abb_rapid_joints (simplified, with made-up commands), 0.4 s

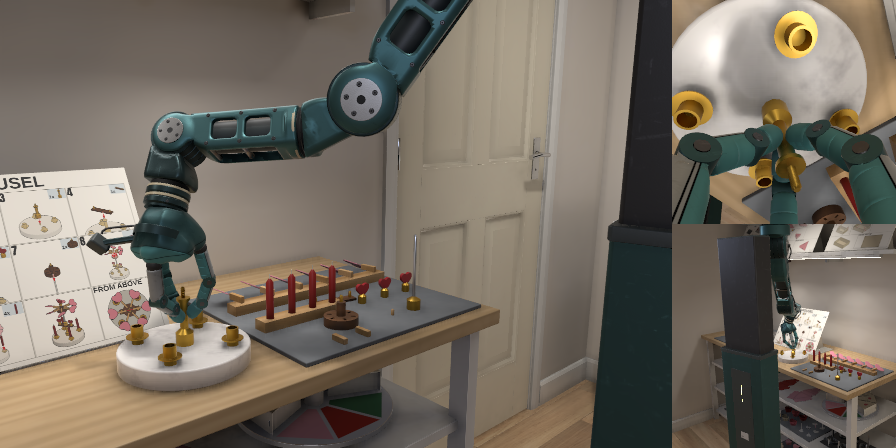R joints -27 27 58 27 -82 97, 471 218 883, 6 -22 -97, 29 -93 22, 5, tips 0 -10 151, 9 5 152, -10 6 152. Torso joints 832. Base. Camera -190 739 1162, 59 -79 -18, -80 -60 0
MoveAbsJ [-27.0,27.2,58.4,27.0,-81.9,96.8], v10, fine, tool0;
g_MoveTo 5.0;
Set_thumb [0.0,-10.2,150.9];
Set_index [9.1,5.3,151.6];
Set_middle [-10.1,5.8,152.0];
Set_torso [832.1];
Set_base [0.0,0.0,0.0];

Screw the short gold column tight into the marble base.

MoveAbsJ [-28.0,24.2,63.7,14.4,-64.6,147.2], v150, fine, tool0;
g_MoveTo 34.5;
Set_thumb [0.0,16.8,131.8];
Set_index [-25.7,-14.7,118.7];
Set_middle [25.9,-15.2,117.2];
Set_base [0.1,0.0,0.0];
